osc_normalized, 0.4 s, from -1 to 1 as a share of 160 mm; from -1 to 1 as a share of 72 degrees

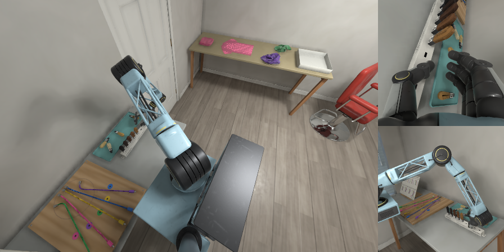R 668 -234 59, 30 78 -55, 67 24 70, 28, tips 0 -27 176, 30 24 178, 0 24 178, -30 24 178. Base. Camera -25 141 968, 28 -50 -82, -87 -49 0

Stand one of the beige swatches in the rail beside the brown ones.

[0.204, -0.097, -0.010, -0.236, -0.044, 0.245, 0.63, 0.000, 0.000, 0.000, 0.000, 0.000, 0.000, 0.000, 0.000, 0.000, 0.000, 0.000, 0.000, 0.000, 0.000, 0.000]
